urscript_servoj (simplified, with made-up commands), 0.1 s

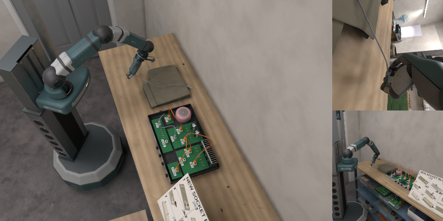R joints -54 62 75 93 133, 301 353 44, -56 -3 -83, -1 -100 4, 1, tips 18 35 106, 19 57 108, 7 45 62. Torso joints 649. Base. Camera 890 -706 1410, -16 53 -83, 96 30 0
servoj([-0.9396, 1.0904, 1.3088, 1.6247, 2.3300])
rq_move(252)
set_thumb([0.018, 0.035, 0.106])
set_index([0.019, 0.057, 0.108])
set_middle([0.007, 0.045, 0.062])
set_torso([0.649])
set_base([0.000, 0.000, 0.0000])

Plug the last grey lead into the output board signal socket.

rq_move(255)
set_thumb([0.018, 0.043, 0.102])
set_index([0.020, 0.048, 0.103])
set_base([0.000, 0.000, -0.0002])
